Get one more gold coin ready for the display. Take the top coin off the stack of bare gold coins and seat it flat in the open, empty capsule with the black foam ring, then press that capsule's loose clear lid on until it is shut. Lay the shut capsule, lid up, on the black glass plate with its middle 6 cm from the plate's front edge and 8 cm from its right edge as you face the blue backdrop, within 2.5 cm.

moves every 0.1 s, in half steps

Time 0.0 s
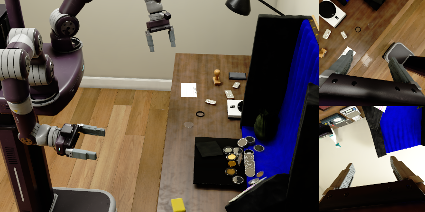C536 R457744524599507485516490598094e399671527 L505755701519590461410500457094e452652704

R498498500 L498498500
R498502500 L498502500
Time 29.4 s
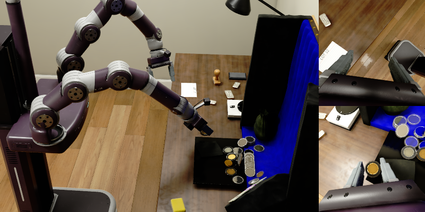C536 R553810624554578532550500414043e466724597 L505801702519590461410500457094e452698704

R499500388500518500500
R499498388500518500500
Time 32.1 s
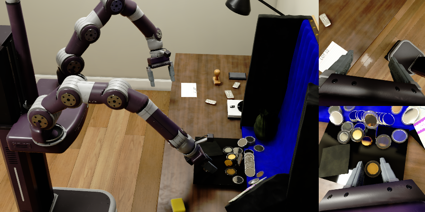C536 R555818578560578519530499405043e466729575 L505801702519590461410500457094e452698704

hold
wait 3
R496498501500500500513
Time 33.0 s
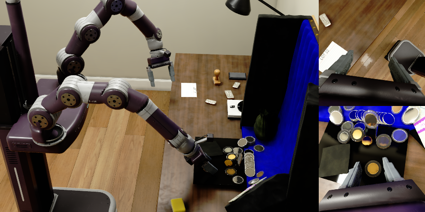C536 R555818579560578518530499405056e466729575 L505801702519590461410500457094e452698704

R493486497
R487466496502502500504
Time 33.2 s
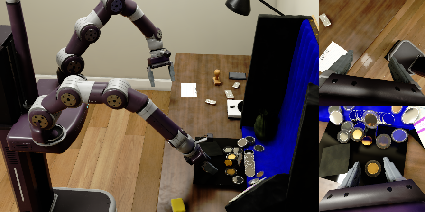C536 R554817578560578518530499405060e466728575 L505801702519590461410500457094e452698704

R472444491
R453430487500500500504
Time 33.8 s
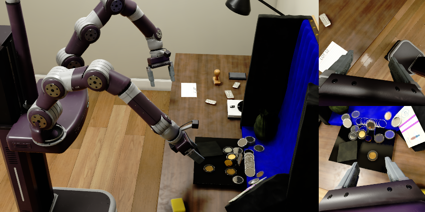C536 R539796573560577518529500404068e451708574 L505801702519590461410500457094e452698704

R464470491
hold
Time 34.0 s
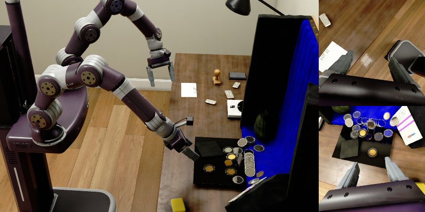C536 R535793572560578518529500404068e447704573 L505801702519590461410500457094e452698704

hold
hold
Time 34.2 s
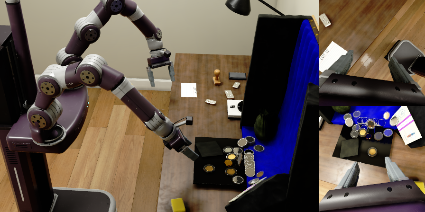C536 R535793572560578519529500404068e447704573 L505801702519590461410500457094e452698704

hold
hold
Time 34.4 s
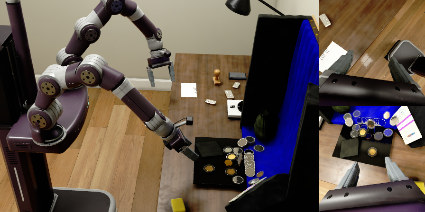C536 R535793572560578519529500404068e447704573 L505801701519590461410500457094e452698704

hold
hold
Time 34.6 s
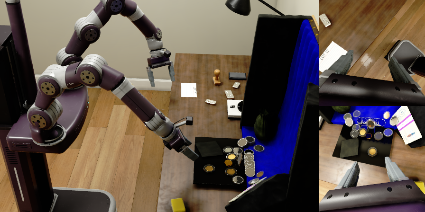C536 R534793572560578519529500404068e447704573 L505801702519590461410500457094e452698704

hold
hold
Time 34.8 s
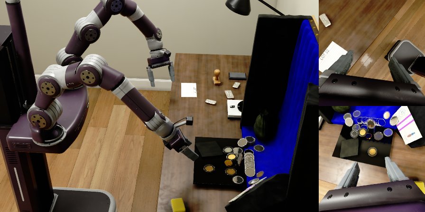C536 R534793572560578519529500404068e447704573 L505801702519590461410500457094e452698704

hold
hold
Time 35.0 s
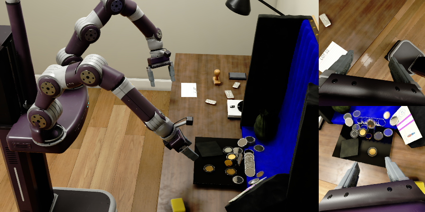C536 R534793572560578519529500404068e447704573 L505801702519590461410500457094e452698704

done
